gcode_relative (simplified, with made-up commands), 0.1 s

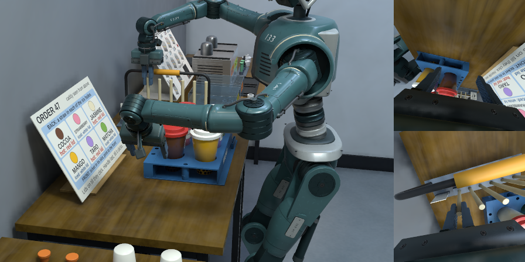R 529 -259 183, -1 0 -100, -99 17 0, 11. L 471 301 147, -11 -56 -82, 98 -18 -1, 83. Base. Camera 325 1662 769, 1 -93 -38, -100 -1 1

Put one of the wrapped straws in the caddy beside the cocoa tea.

T1 G91 G1 X-0.4 Y2.2 Z14.4 A0.0 B0.0 C0.0 S8.7
